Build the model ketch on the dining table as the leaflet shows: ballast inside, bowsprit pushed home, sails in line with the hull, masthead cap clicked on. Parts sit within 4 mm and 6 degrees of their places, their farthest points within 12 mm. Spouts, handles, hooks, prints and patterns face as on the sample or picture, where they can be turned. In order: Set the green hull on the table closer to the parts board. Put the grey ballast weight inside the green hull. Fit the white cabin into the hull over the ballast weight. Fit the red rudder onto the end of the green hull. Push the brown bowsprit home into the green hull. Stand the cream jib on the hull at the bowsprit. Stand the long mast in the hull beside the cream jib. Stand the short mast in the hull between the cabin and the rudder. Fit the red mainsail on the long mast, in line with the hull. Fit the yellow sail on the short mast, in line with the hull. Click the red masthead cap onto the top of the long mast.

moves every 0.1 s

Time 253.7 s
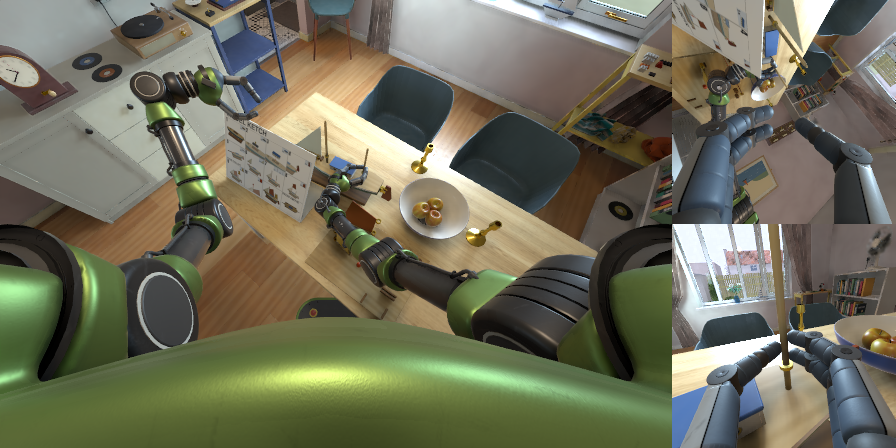C566 R524684398582502557557499418006t500489645i512512646m488512647e527638288 L436611399584554504532445577024t500521645i512480646m488481646e415624309 E500566

Rt500492500i500507500m500507500
Ri500505500m500505500
hold
hold
hold
hold
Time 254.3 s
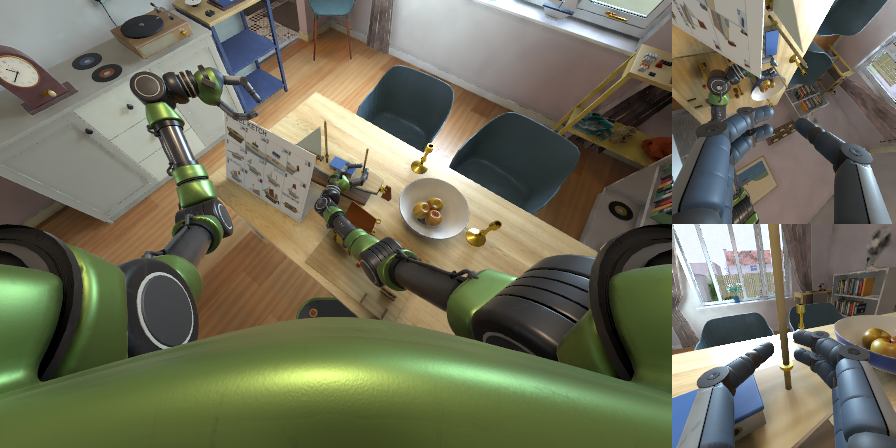C566 R524684398582502557557499418020t500480645i512518646m488518647e527638288 L436611399584554504532445577024t500521645i512480646m488481646e415624309 E500566

R495499494
R488499490t500499500m500499499
R482498484t500503499i500498499m500497499
R481496481500501501500t500501500i500499500m500499500
R488490478502506502500t500504499i500497499m500497499
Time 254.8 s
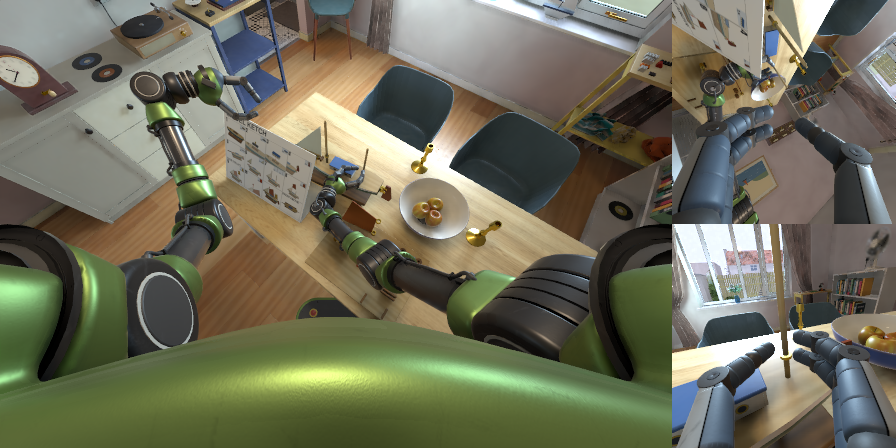C566 R519684394582502557557499418018t500482645i512517646m488516646e525638286 L436611399584554504532445577024t500521645i512480646m488481646e415624309 E500566

R498484475504511504500t500508497i500494498m500493498
R506477474506517507500t500512496i500491497m500490497
R512473474506520509500t500497501i500502501m500503501
R512470475506522510500
R511470476505522511500
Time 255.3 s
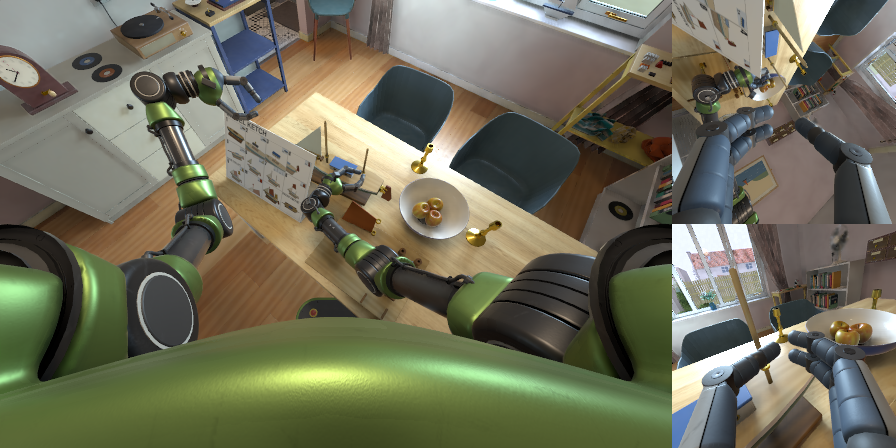C566 R520675384592507538537509408012t500485644i512515645m488514646e525640283 L436611399584554504532445577024t500521645i512480646m488481646e415624309 E500566

R509471477504523511500t500496502
R508472477503523512500t500499501
R506475476501522513500
R504477474500522513500
R503481472499522514500
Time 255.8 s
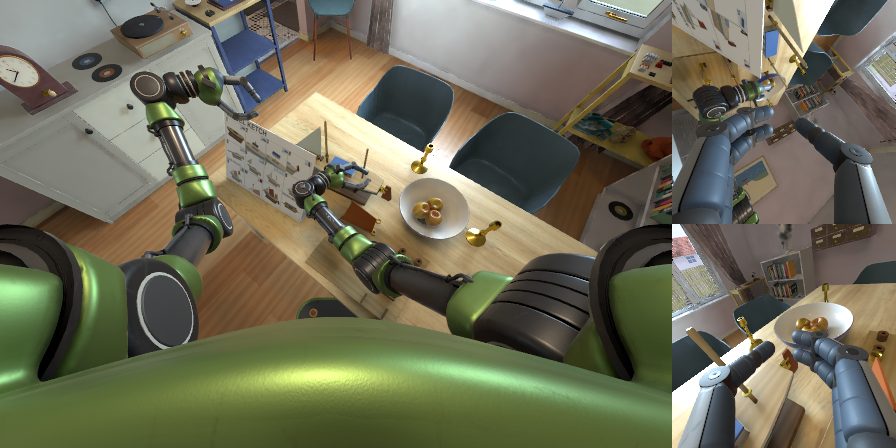C566 R523665374597523509505517401019t500481646i512517646m488517646e523638285 L436611399584554504532445577024t500521645i512480646m488481646e415624309 E500566

R501485471498522514500
R500490469497521514500
R498495468496521514500
R497500468496520513500
R497504468495519512500
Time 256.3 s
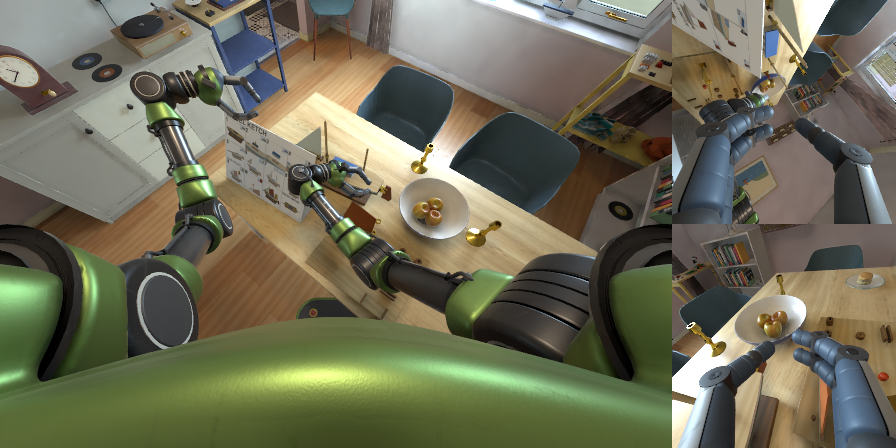C566 R522662361589541480473510404019t500481646i512517646m488517646e522637287 L436611399584554504532445577024t500521645i512480646m488481646e415624309 E500566

R497508471495517511500
R498511475496514509500
R499513482497511507500
R501513487498507504500
R501509492
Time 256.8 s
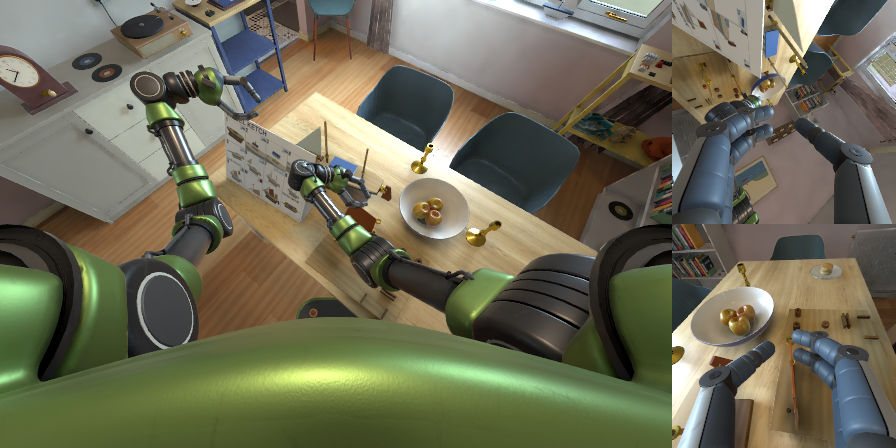C566 R521666351578550461455501411019t500481646i512517646m488517646e522636288 L436611399584554504532445577024t500521645i512480646m488481646e415624309 E500566

hold
R501501498500501501500
hold
hold
hold
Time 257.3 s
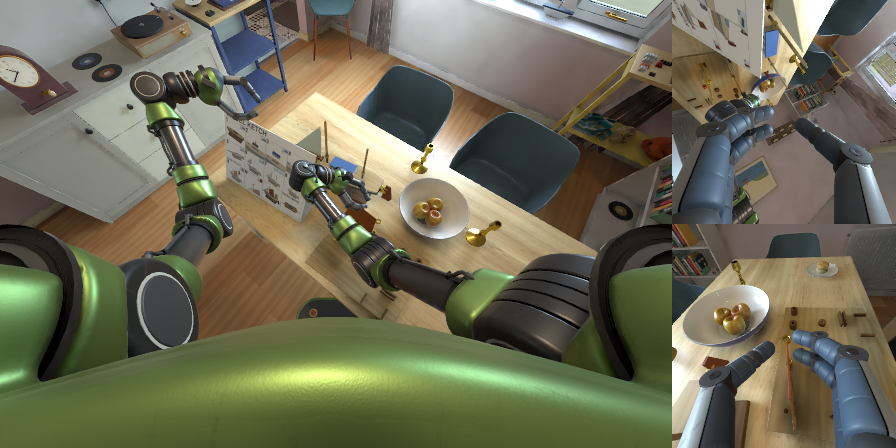C566 R521668351577550460453500411019t500481646i512517646m488517646e522637288 L436611399584554504532445577024t500521645i512480646m488481646e415624309 E500566

R501504498
R501509497501499500500
R502516496
R504521496
R506525496500500500500
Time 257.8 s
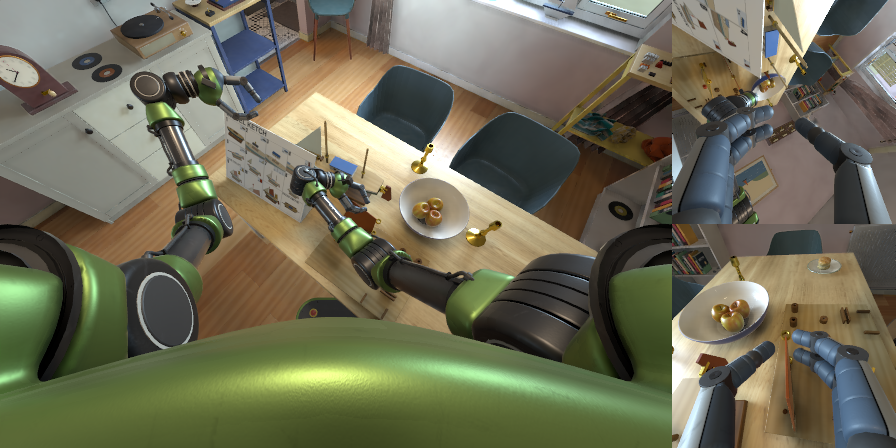C566 R521673350577550461454501411019t500481646i512517646m488517646e522637287 L436611399584554504532445577024t500521645i512480646m488481646e415624309 E500566

R507528496
R507528496
R506527496
R505524496
R505521497
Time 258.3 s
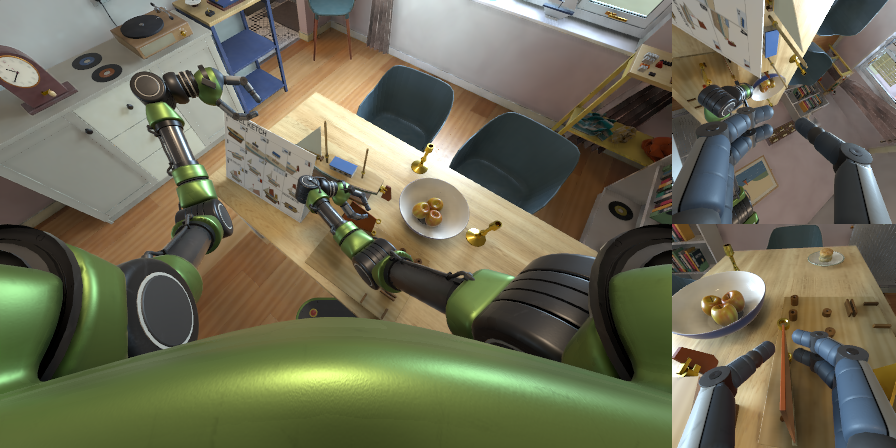C566 R523683349577550460454501411019t500481646i512517646m488517646e523637287 L436611399584554504532445577024t500521645i512480646m488481646e415624309 E500566

R504516498
R503512498
hold
R502503499
hold
Rt500504500i500497500m500496500
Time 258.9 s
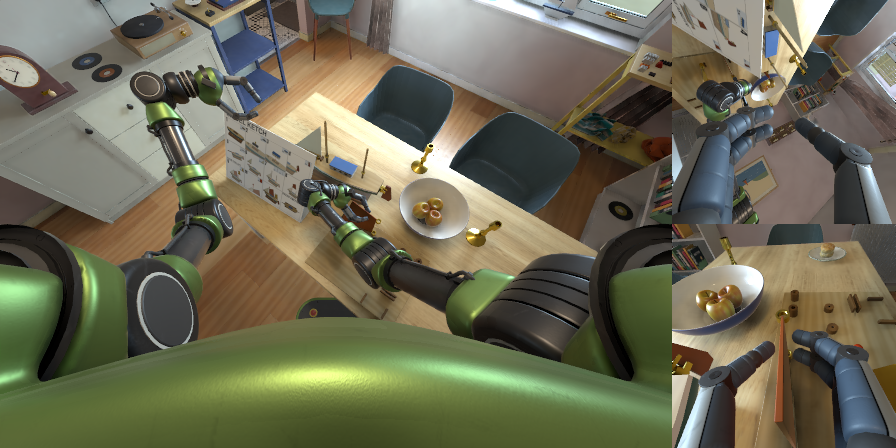C566 R524688348577550460454501411019t500481646i512517646m488517646e523637287 L436611399584554504532445577024t500521645i512480646m488481646e415624309 E500566

Rt500505500i500496500
Rt500505500m500495500
Rt500505500i500496500m500495500
Rt500505500i500496500m500495500
Rt500505500i500496500m500495500
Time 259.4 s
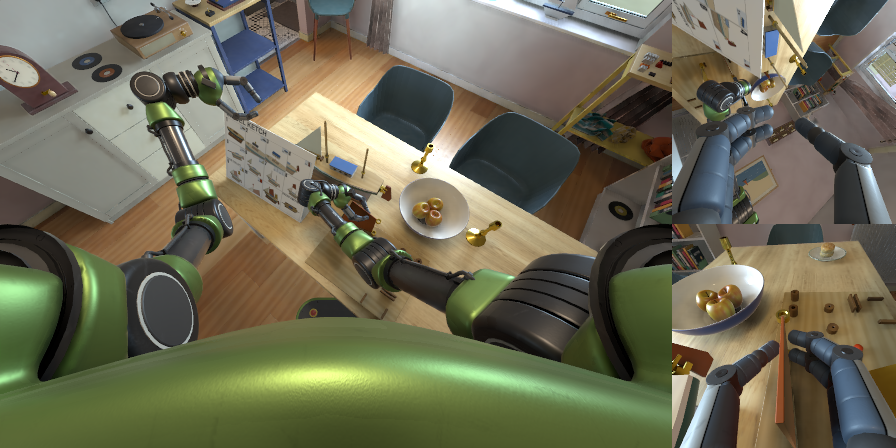C566 R524688348577550460454501411006t500488646i512512646m488511647e523637287 L436611399584554504532445577024t500521645i512480646m488481646e415624309 E500566

Rt500505500i500496500m500495500
Rt500505500i500496500m500495500
Rt500501500i500496501m500500499
Ri500495500m500500499
Rt500511495i500494497m500491496
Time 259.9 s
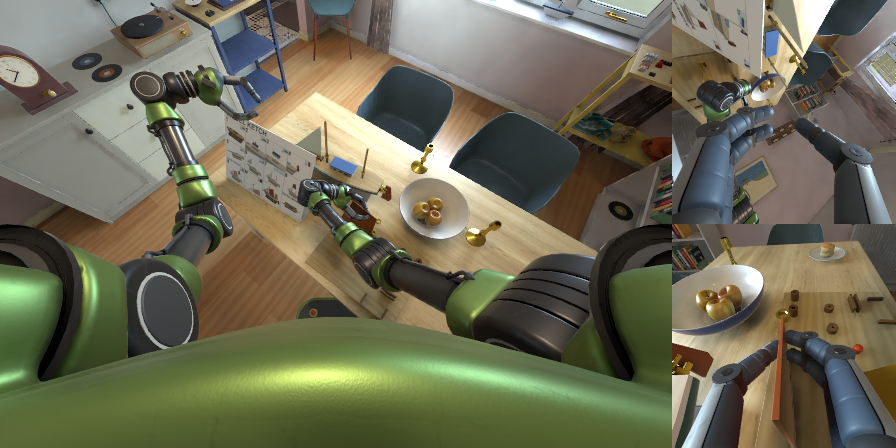C566 R524688348577550460454501411001t500491646i512508647m488509647e523637287 L436611399584554504532445577024t500521645i512480646m488481646e415624309 E500566

Rt500521489i500487493m500484493
Rt500528483i500482489m500479490
Rt500526484
Rt500524485
Ri500481490m500479490
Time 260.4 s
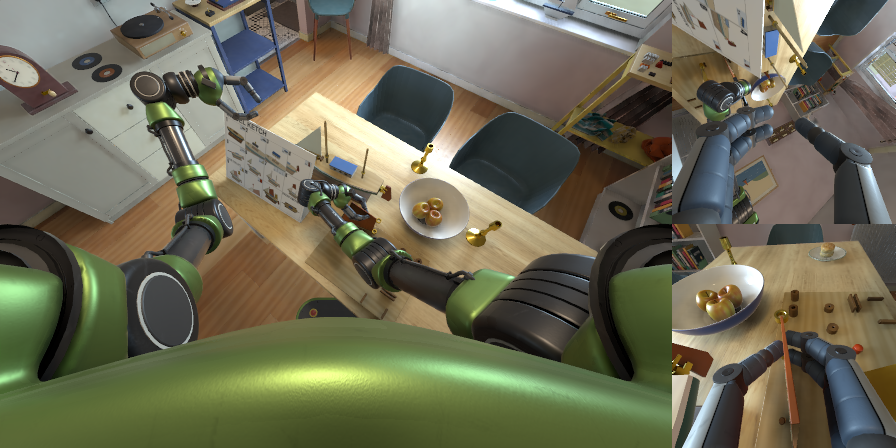C566 R524688348577550461454501411000t500494645i512508646m488508646e523637287 L436611399584554504532445577024t500521645i512480646m488481646e415624309 E500566

hold
hold
R501492498
R501485498
R501478499
R501474499500500501500
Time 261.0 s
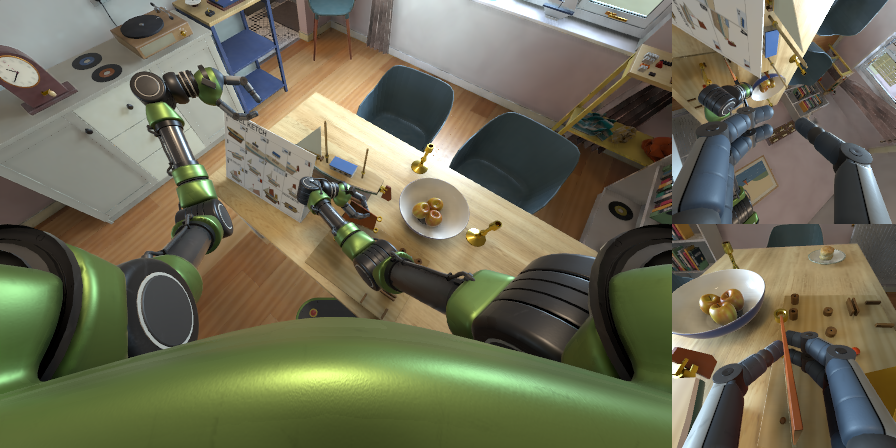C566 R524684348577551461454501411000t500494645i512508646m488508646e524638286 L436611399584554504532445577024t500521645i512480646m488481646e415624309 E500566

R502470502502502504500
R502468505504504509500
R503468512508507516500
R503469517511510523500
R503470521514512527500
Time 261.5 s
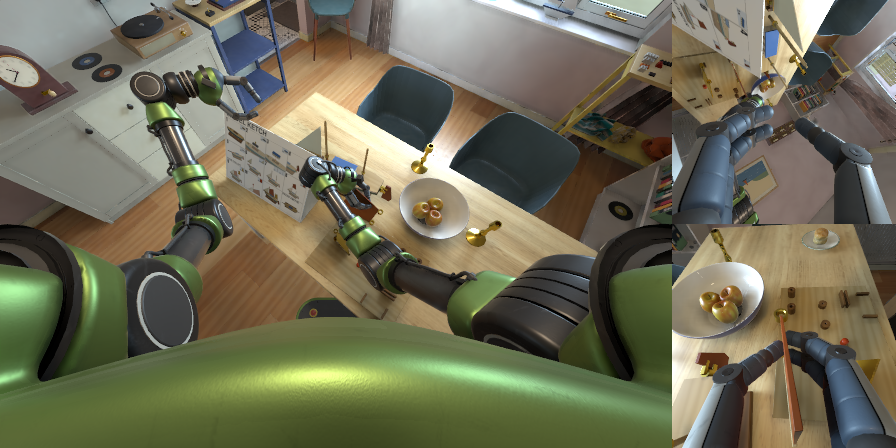C566 R525672353562568460447499415000t500494645i512508646m488508646e527639286 L436611399584554504532445577024t500521645i512480646m488481646e415624309 E500566

R503471523515512529500
R503471524516513528500
R502472525517513528500
R502471526518514528500
R501472527518514527500
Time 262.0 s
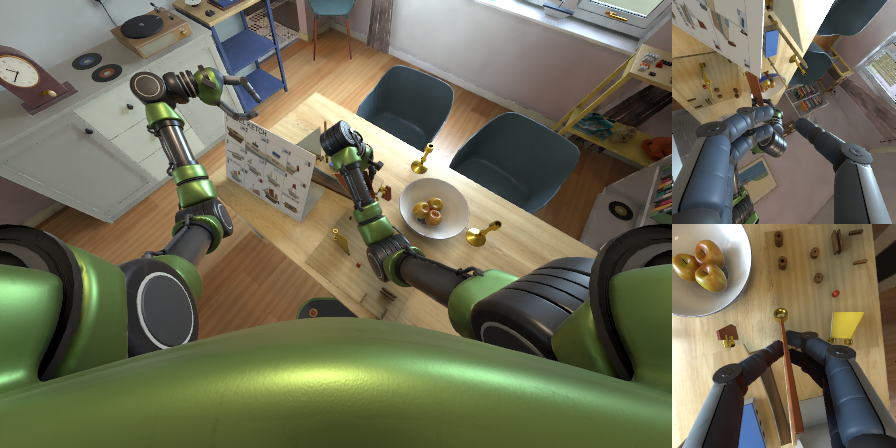C566 R524661363522593472433494426000t500494645i512508646m488508646e532638291 L436611399584554504532445577024t500521645i512480646m488481646e415624309 E500566

R500471528518516527500
R500472528517517527500
R499472529516518526500
R498473530515520526500t500523486m500478488
R497475531513521526500
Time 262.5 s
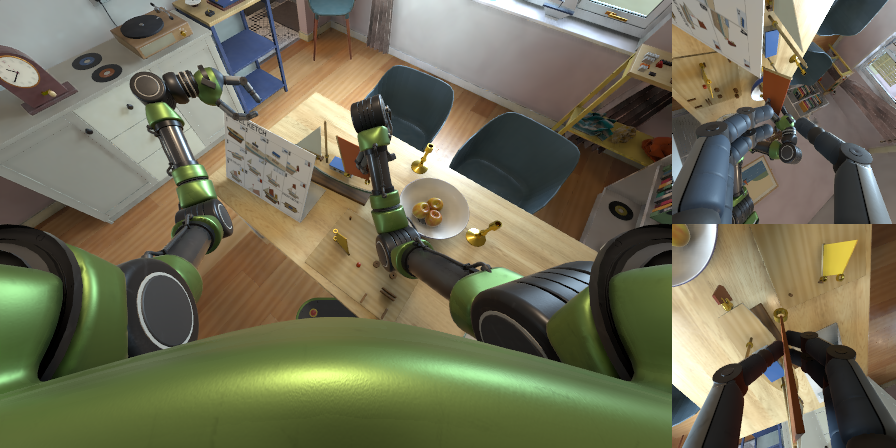C566 R522651376482598494421482442000t500494645i512508646m488507646e537636296 L436611399584554504532445577024t500521645i512480646m488481646e415624309 E500566

R496476532511523526500
R495477533509524526500
R494479533506525525500
R493481533504525525500
R493482532502526525500
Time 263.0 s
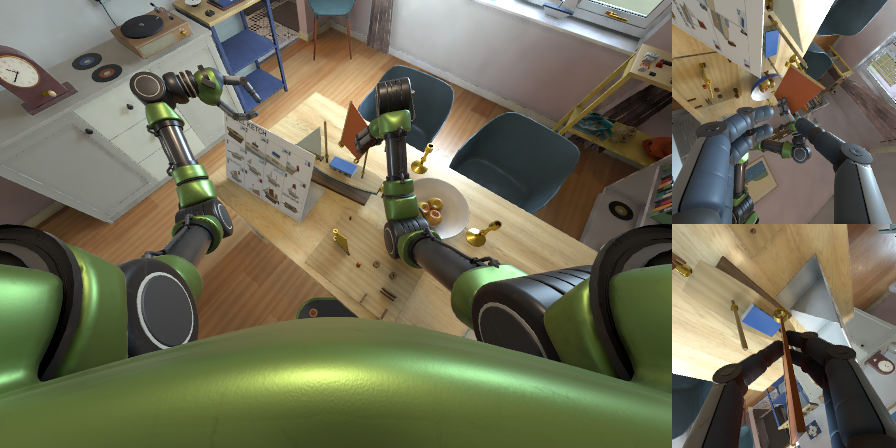C566 R518642391450585516416457468000t500494645i512508646m488507646e542633302 L436611399584554504532445577024t500521645i512480646m488481646e415624309 E500566

R492482532500526525500
R492483531498526525500
R492483530496526525500
R491483528494526525500
R490483526492525524500
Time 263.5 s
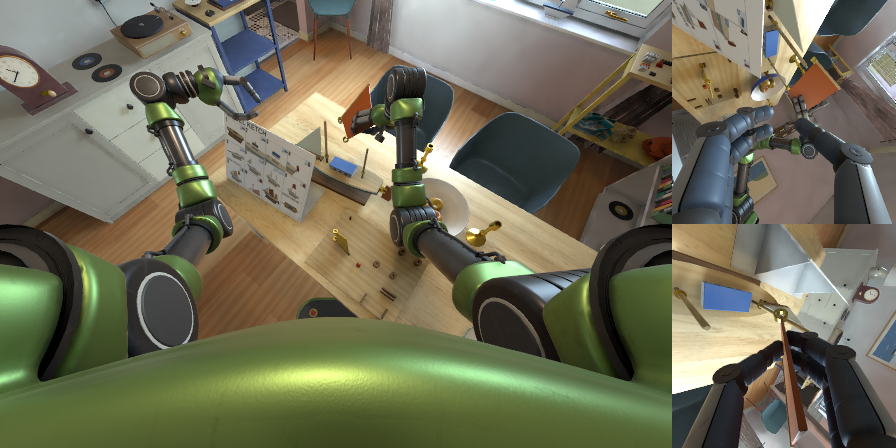C566 R514635404433566534430429500000t500494645i512508646m488507646e546628308 L436611398584554504532445577024t500521645i512480646m488481646e415624309 E500566

R489483524491524524500
R487482521490524525500
R487481519488523525500
R486481517486523525500
R486480516485522524500
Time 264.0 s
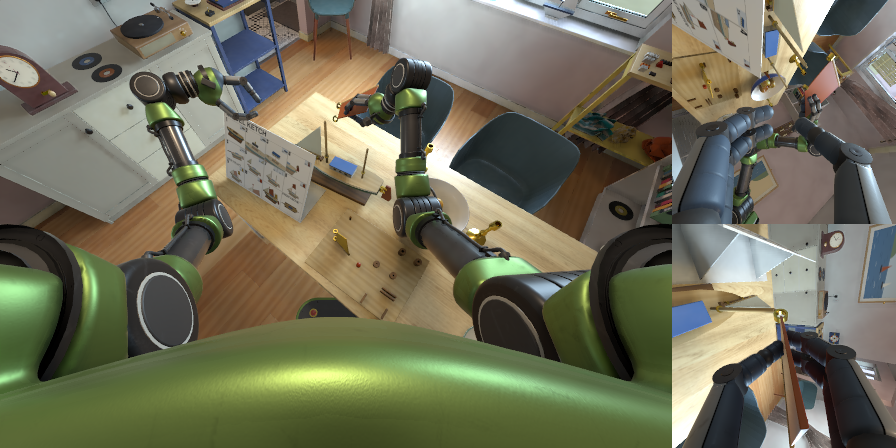C566 R508627413427548549464412531000t500494645i512508646m488507646e547624313 L436611398584554504532445577024t500521645i512480646m488481646e415624309 E500566

R487479514484521523500t500523487
R487478512482520523500
R488477511480520522500
R489477509479519522500
R491476507478519521500
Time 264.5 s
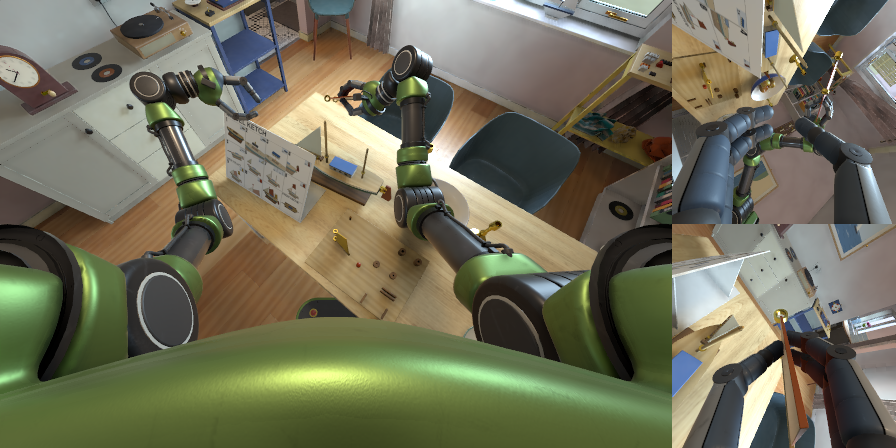C566 R503618419429539558504419559000t500494645i512508646m488507646e547620318 L436611398584554504532445577024t500521645i512480646m488481646e415624309 E500566

R492476505477518520500
R494476504475517519500
R496477502474515519500
R498478500472514518500
R500479498472513517500
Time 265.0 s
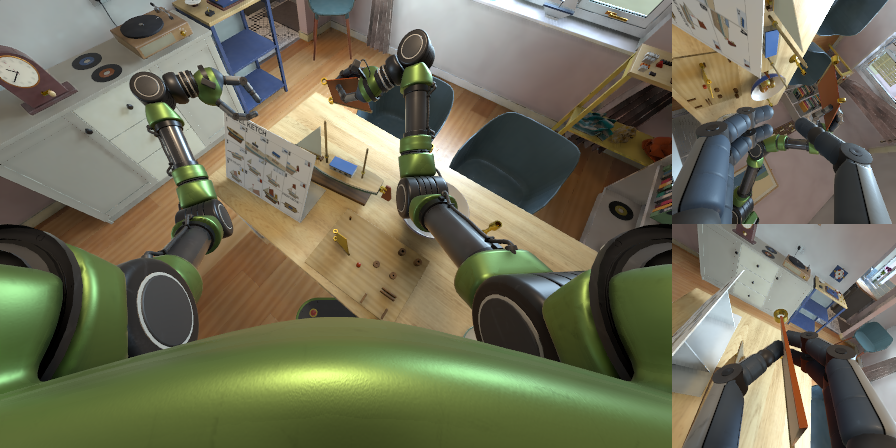C566 R500609421432542560538451578000t500494645i512508646m488507646e548615322 L436611398584554504532445577024t500521645i512480646m488481646e415624309 E500566

R501482496472512516500
R502484494473510514500
R503489494476508512500
R503493494479506510500
R503499495485504508500
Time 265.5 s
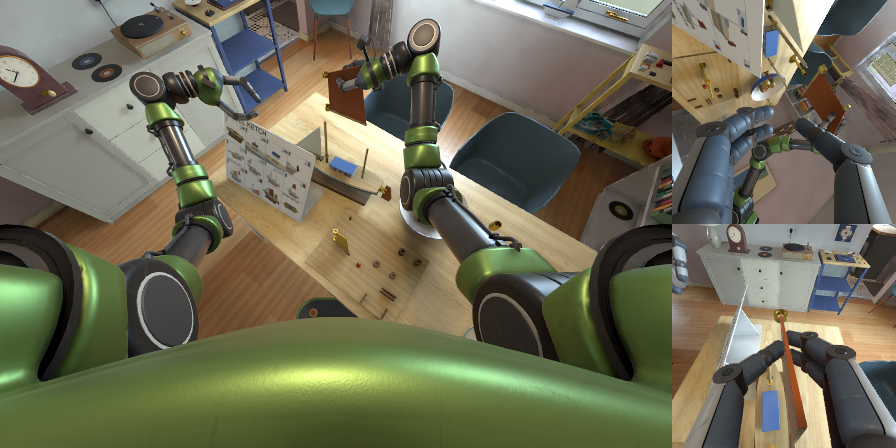C566 R501605419431549552554488583000t500494645i512508646m488507646e550611325 L436611398584554504532445577024t500521645i512480646m488481646e415624309 E500566

R502504495490502505500
R502505496495501503500
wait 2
Rt500522488m500478488
hold
R501499499500500500500
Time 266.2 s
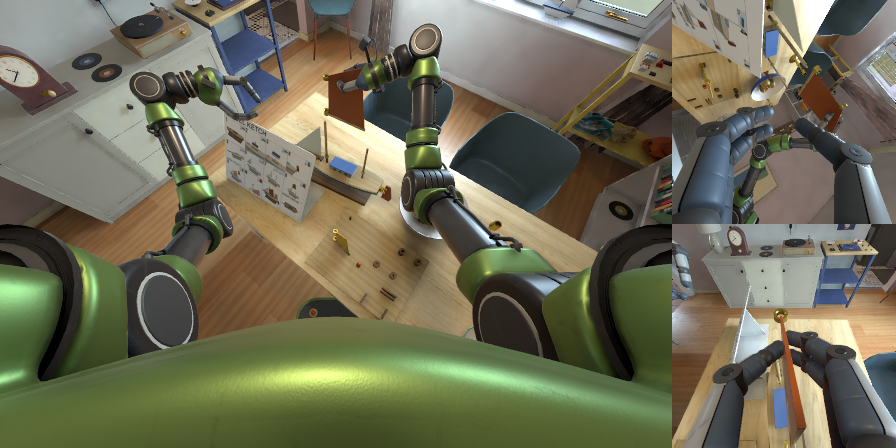C566 R501606418430550550556496583000t500493645i512508646m488507646e551612325 L436611398584554504532445577024t500521645i512480646m488481646e415624309 E500566

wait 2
R499501494499499499500
R497503490499498499500
R495504488499497498500
R495503489
R497502492499498499500
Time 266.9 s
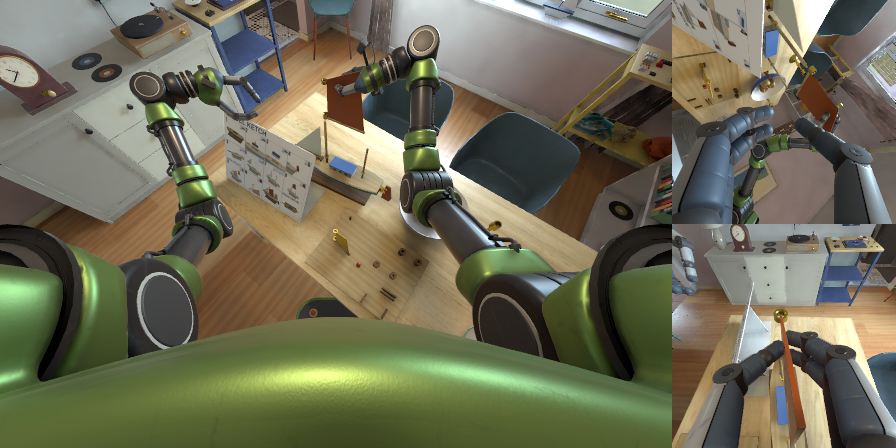C566 R500607415429552548554495584000t500493645i512508646m488507646e550613324 L436611398584554504532445577024t500521645i512480646m488481646e415624309 E500566

hold
hold
hold
hold
R501500498
R501502498
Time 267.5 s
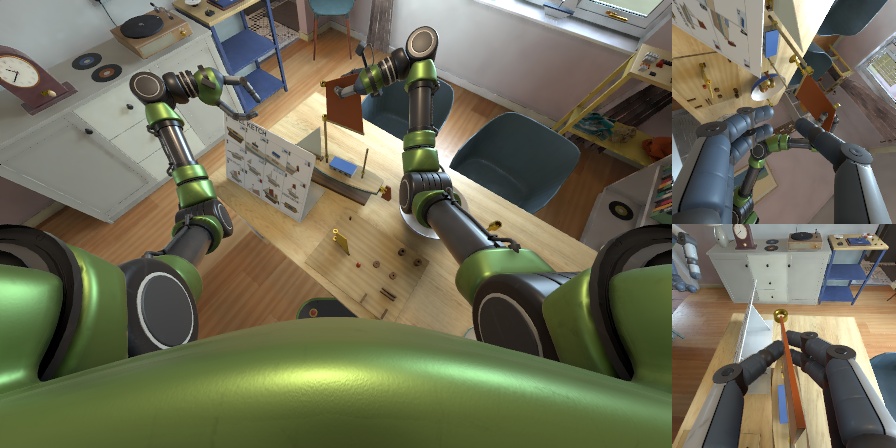C566 R499608414429553547553496585000t500493645i512508646m488507646e550613324 L436611398584554504532445577024t500521645i512480646m488481646e415624309 E500566

R501504498
R501505498
R501505498
R501505498
R500505498
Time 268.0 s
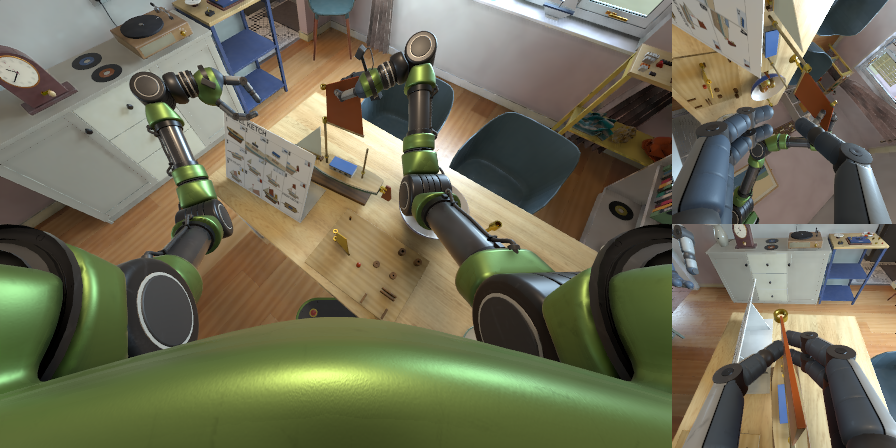C566 R499611414429553547553496585000t500493645i512508646m488507646e550614323 L436611398584554504532445577024t500521645i512480646m488481646e415624309 E500566

R500505498
R500505498
R501505498
R501504499
R501502499500501500500
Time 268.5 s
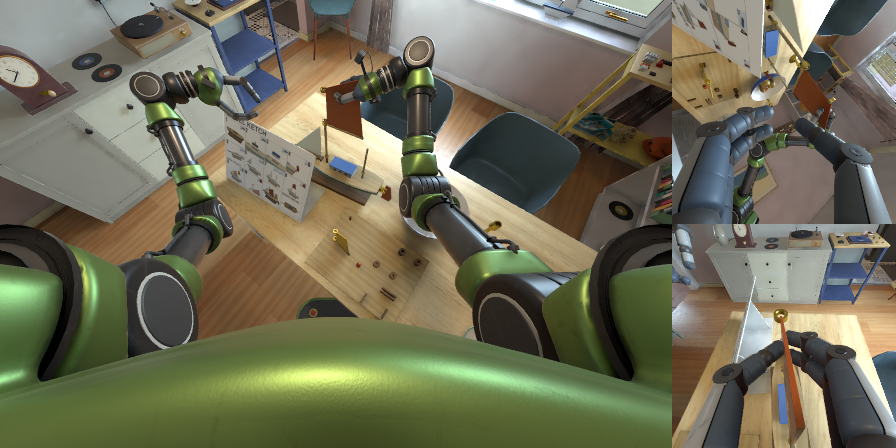C566 R499613414429553547553496585000t500493645i512508646m488507646e550615322 L436611398584554504532445577024t500521645i512480646m488481646e415624309 E500566

hold
hold
hold
R501504498
R501510498
R501517498t500521488i500480489m500477487
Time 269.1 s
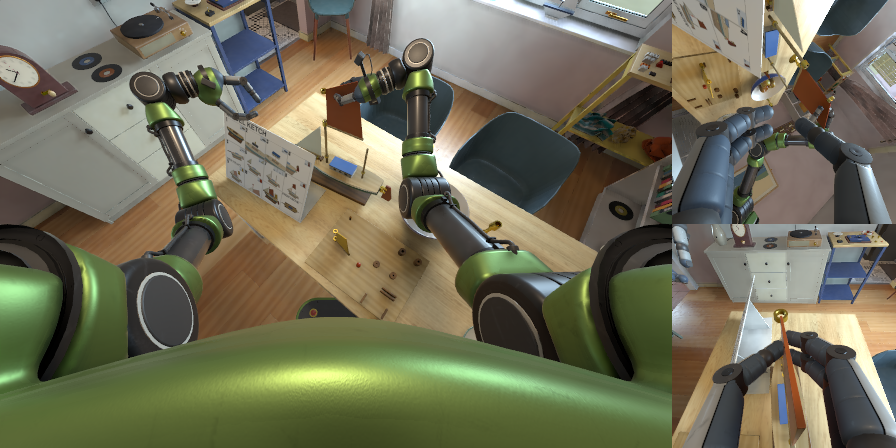C566 R499614414429553547553496584000t500493645i512508646m488507646e550615322 L436611398584554504532445577024t500521645i512480646m488481646e415624309 E500566

R501522498
R501526498
R501528498501500499500
R500530497
R500531497
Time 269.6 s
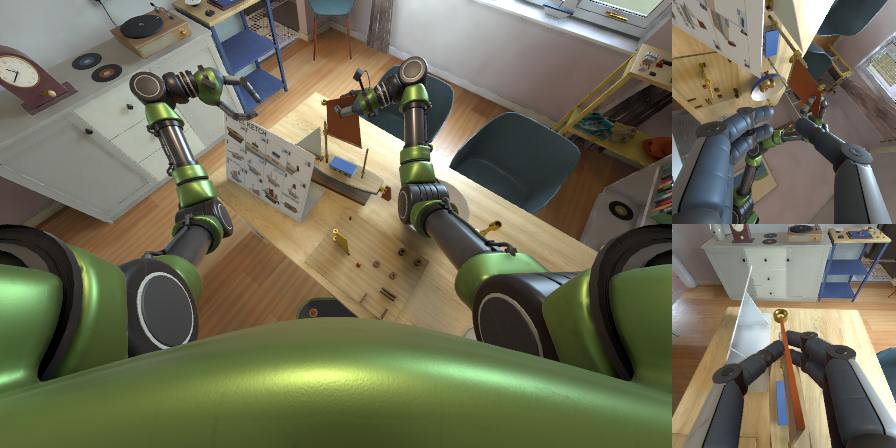C566 R499625414430553547553495584000t500493645i512507646m488507646e550619319 L436611398584554504532445577024t500521645i512480646m488481646e415624309 E500566

R500530497
R501528498
R501526498
R501522498
R501517498
